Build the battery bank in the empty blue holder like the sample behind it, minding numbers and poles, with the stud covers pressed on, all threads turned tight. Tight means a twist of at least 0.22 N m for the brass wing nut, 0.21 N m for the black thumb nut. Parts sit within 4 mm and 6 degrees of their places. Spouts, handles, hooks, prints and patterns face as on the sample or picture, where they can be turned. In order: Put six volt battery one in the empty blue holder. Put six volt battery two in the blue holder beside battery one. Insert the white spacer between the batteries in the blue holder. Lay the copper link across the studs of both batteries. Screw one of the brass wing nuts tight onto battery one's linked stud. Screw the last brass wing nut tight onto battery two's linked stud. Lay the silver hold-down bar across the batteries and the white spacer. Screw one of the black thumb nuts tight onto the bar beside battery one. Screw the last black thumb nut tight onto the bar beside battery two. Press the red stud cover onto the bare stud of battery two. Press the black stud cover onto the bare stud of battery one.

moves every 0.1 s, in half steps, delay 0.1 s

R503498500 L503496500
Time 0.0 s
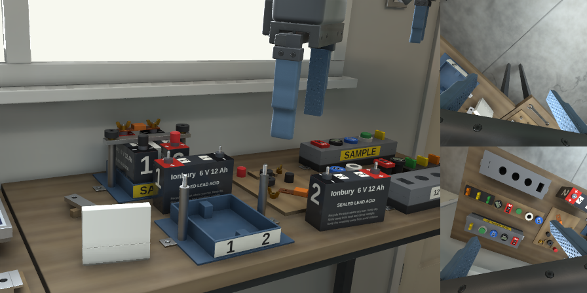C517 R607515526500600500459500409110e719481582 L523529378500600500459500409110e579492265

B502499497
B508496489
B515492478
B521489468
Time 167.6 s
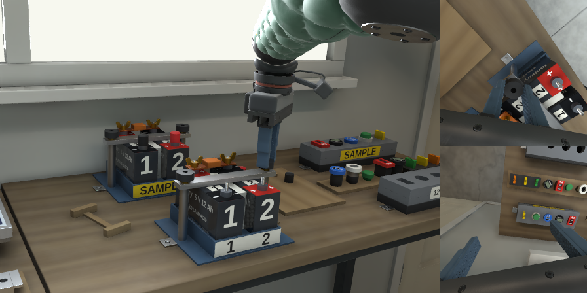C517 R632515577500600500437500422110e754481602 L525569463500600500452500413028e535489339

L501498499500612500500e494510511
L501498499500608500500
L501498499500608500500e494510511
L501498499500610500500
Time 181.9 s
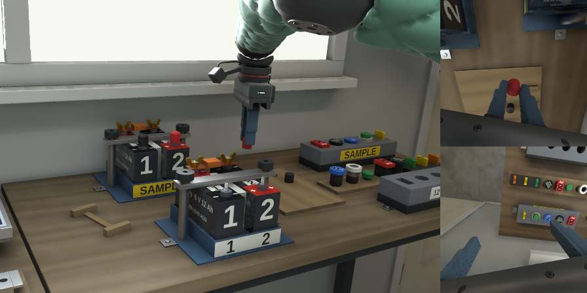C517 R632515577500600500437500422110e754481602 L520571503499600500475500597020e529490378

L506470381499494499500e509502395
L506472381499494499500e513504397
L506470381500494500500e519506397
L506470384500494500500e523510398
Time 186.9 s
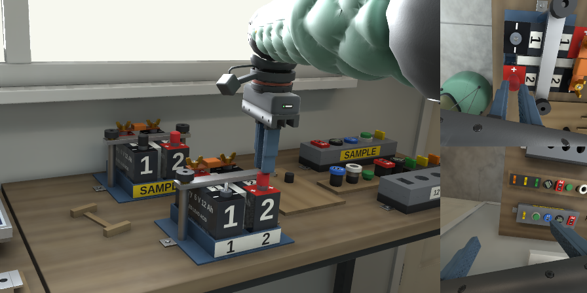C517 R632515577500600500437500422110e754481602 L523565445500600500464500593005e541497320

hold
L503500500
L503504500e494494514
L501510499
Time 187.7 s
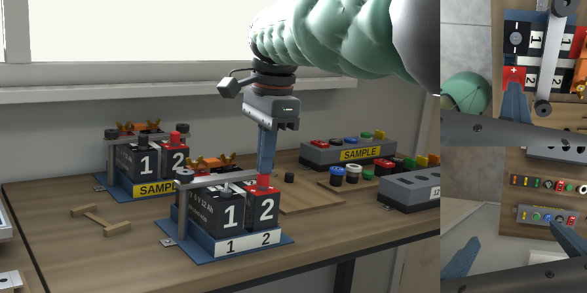C517 R632515577500600500437500422110e754481602 L523567445500600500464500593000e541497320

L501530499
hold
hold
L501516499
L503498503499500499536
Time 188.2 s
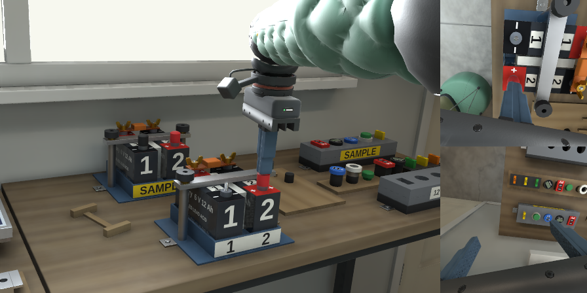C517 R632516577500600500437500422110e753481602 L523567445500600500464500593000e540497321

L510474521500500500500
L518456547e484470549
L528472574e474468579
L535502595e465478604
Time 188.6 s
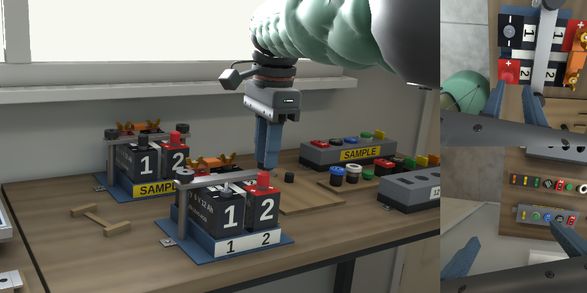C517 R631516577501600500437500422110e754481602 L524563450500600500464500593036e539494325

L538522603e465484616
L536528605e470488620
L535526603e474494621
L535526601e480498619
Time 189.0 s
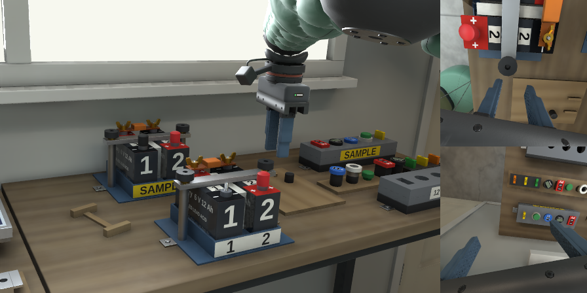C517 R632516577500600500437500422110e754481602 L531566472500600499464501593036e533489347

L536524605e484500623
L538526603e488508624
L536526605e492512623
L532526601e498514617
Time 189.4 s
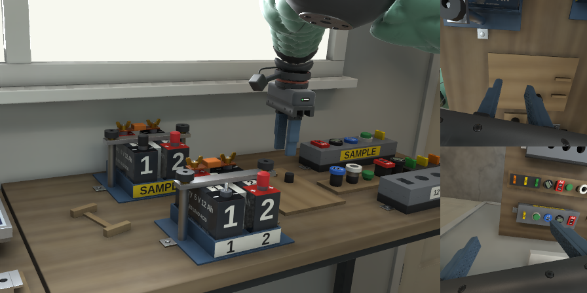C517 R632515577500600500437500422110e754481602 L539572495500600499464501593036e529488372

L529530592e501522609
L526534578e504526598
L518538547e502528568
L506532514e500526534
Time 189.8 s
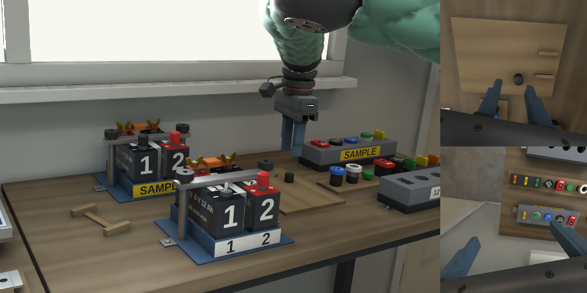C517 R632516577500600500437500422110e754481602 L545580515500600499464501593036e530491394

L500520497
hold
hold
hold
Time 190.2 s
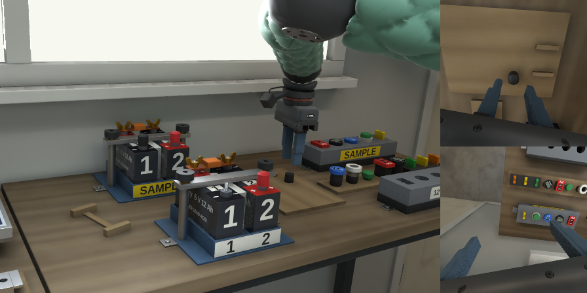C517 R632515577500600500437500422110e754481602 L546584517500600500464500593036e529493397

hold
hold
L499498496
L497498494
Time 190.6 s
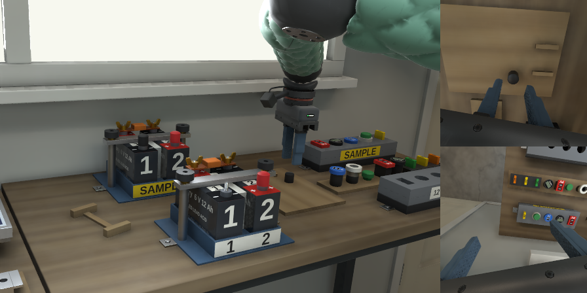C517 R632516577500600500437500422110e754481602 L546584518500600500464500593036e529493397

hold
hold
hold
L500510497500500500496
L501522496
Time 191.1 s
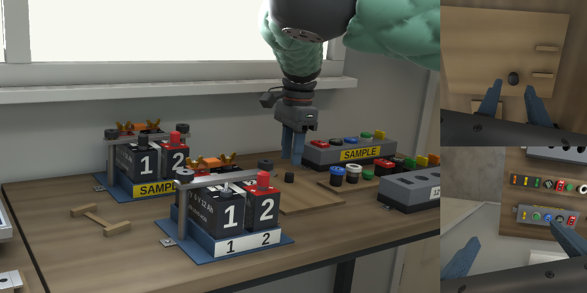C517 R632516577500600500437500422110e754481602 L545584517500600500464500593036e529494396

L503532497
L501534499
L501528499e500520520
L500516497e500514514
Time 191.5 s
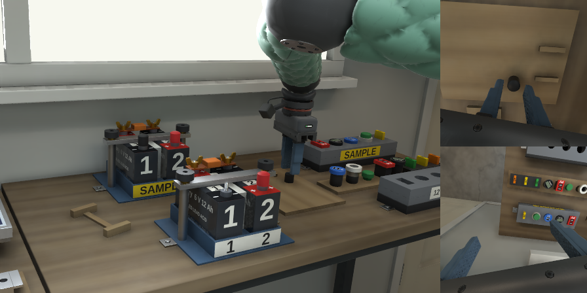C517 R632516577500600500437500422110e754481602 L546591517500600499464501593032e529497397

L500506497e500510511
hold
hold
L501498496500500500468
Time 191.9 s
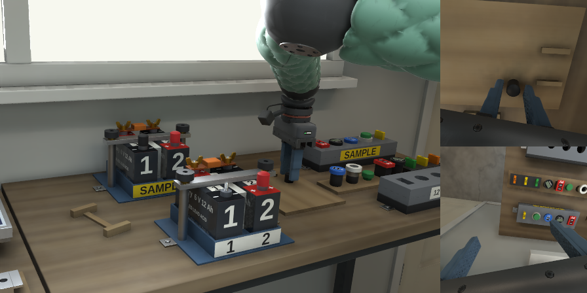C517 R632516577500600500437500422110e754481602 L546594517500600500464500593032e529498398

hold
hold
hold
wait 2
L500480497
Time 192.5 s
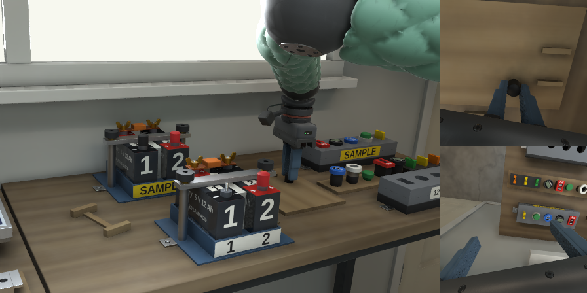C517 R632516577500600500437500422110e754481602 L546594517500600500464500593020e529498398

L500458497
L496426490e503474489
L492404477e504462476
L480398455e502464451
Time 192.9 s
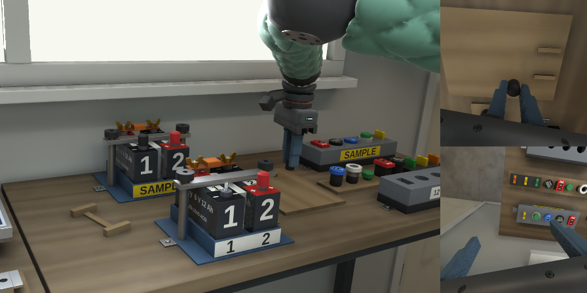C517 R632516577500600500437500422110e754481602 L545583516500600500464500593020e529494396

L469410432e500472432
L459436414e499484417
L452456398e501494407
L453476392e502506402
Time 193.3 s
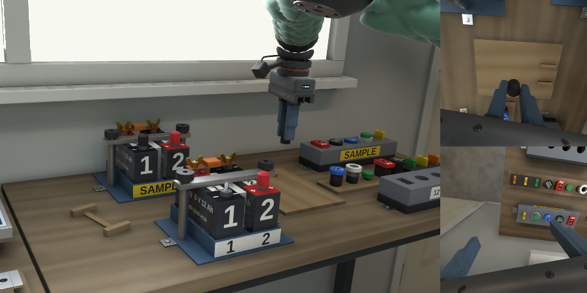C517 R632515577500600500437500422110e754481602 L538566501500600500464500593020e530486379

L451484391e505514402
L448488391e508518402
L448490391e512520404
L450490389e516520405
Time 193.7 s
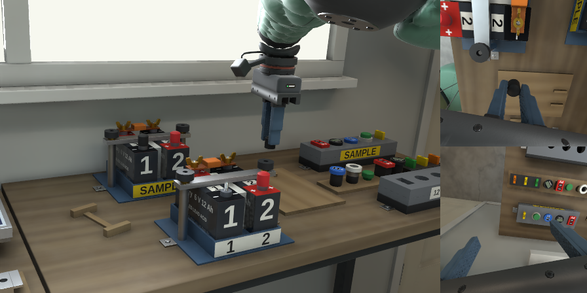C517 R632515577500600500437500422110e754481602 L527563478500600500464500593020e531488355

L451490391e520520410
L450488389e523522412
L450488392e524526417
L452488398e526524424
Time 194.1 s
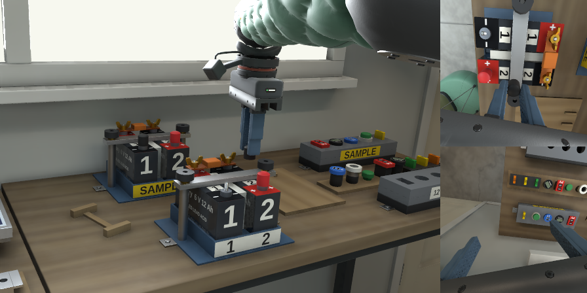C517 R632515577500600500437500422110e754481602 L516561454500600500464500593020e537492332

L457492402e526526432
L469502432e517518458
L485514465
L497512489
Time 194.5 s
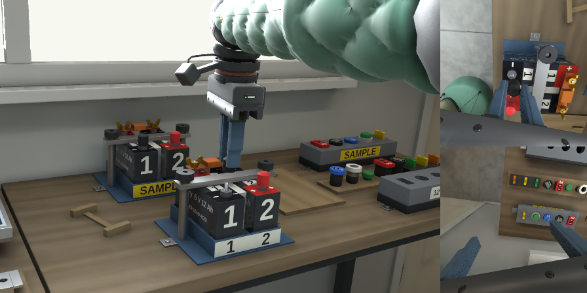C517 R632515576500600500437500422110e754481602 L508562437500600500464500593020e543497316

L501504499
L503496500
hold
hold
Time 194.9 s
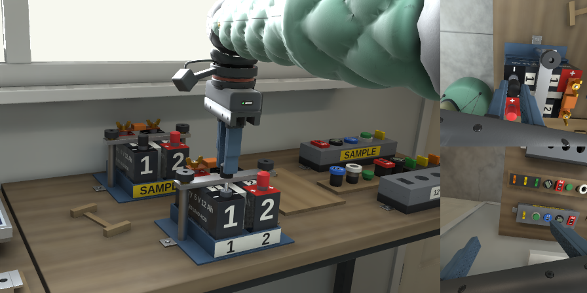C517 R631516577500600500437500422110e754481602 L507563436500600500464500593020e544498314

hold
L503496503
L504496504
hold
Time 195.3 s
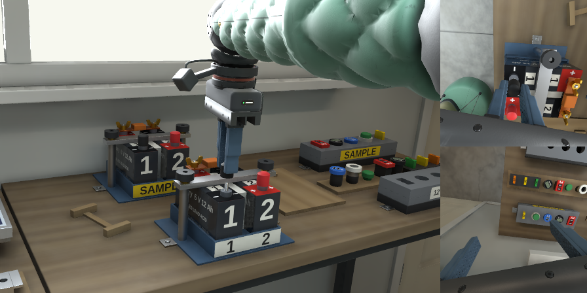C517 R631515577500600500437500422110e754481602 L507563436500600500464500593020e544498315

hold
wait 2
L503500500
L503504500
L503508500
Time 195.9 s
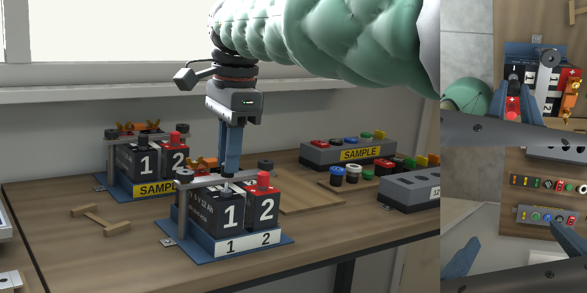C517 R632515577500600500437500422110e754481602 L508563436500600500464500593020e543498315

L503508500
L503508500
L503506500
L501508499
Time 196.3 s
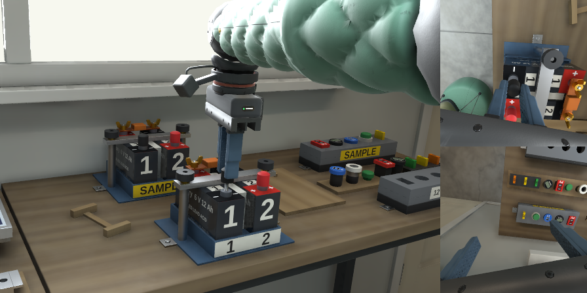C517 R632515577500600500437500422110e754481602 L508566436500600500464500593020e543499315

L503510500
L503512500
L503506500
L503502500
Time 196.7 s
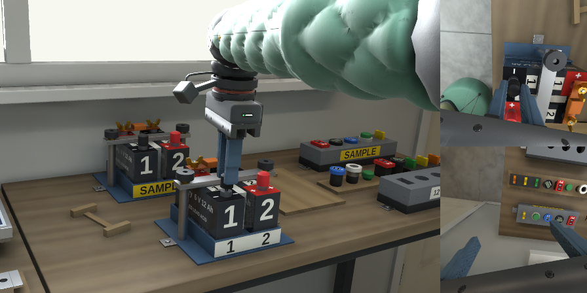C517 R631516577500600500437500422110e754481602 L508568436500600500464500593020e543500315

L503500500
hold
hold
L503498500500500500510
L503498500500500500507
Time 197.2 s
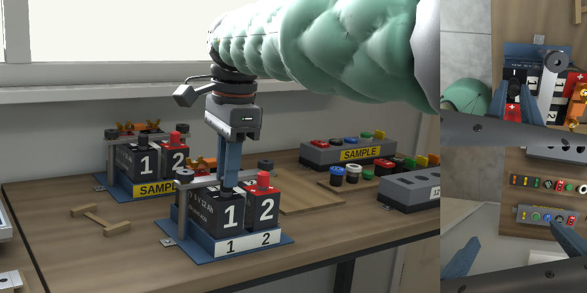C517 R632515577500600500437500422110e754481602 L508569436500600500464500593020e543500315

hold
hold
hold
L503490500
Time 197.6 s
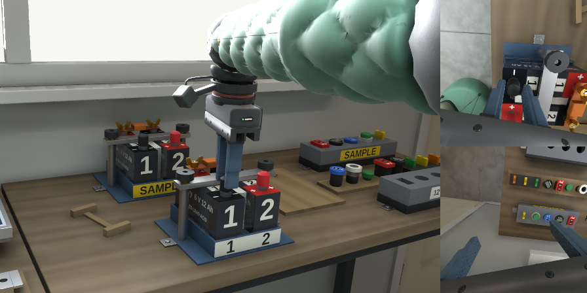C517 R632516577500600500437500422110e754481602 L508569436500600500464500593027e543500315

L503482500
L503478500
L501478499
hold
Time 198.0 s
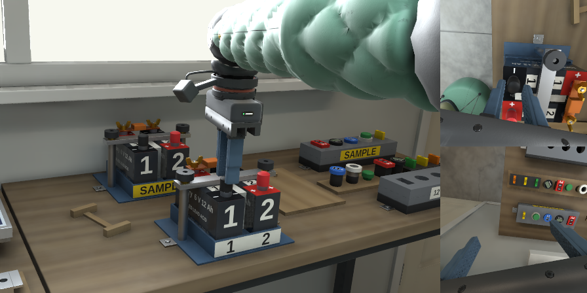C517 R632515577500600500437500422110e754481602 L508567436500600500464500593027e543499315

L503492500
L503496500500500500473
hold
hold
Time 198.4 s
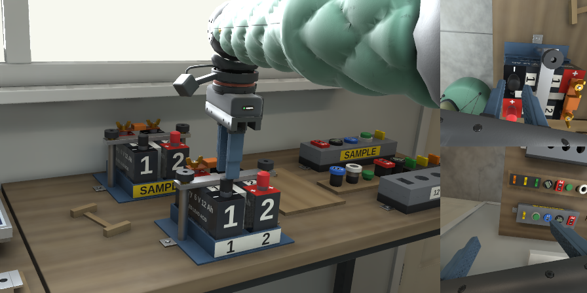C517 R632515577500600500437500422110e754481602 L508565436500600500464500593027e543499315

hold
hold
hold
hold
hold
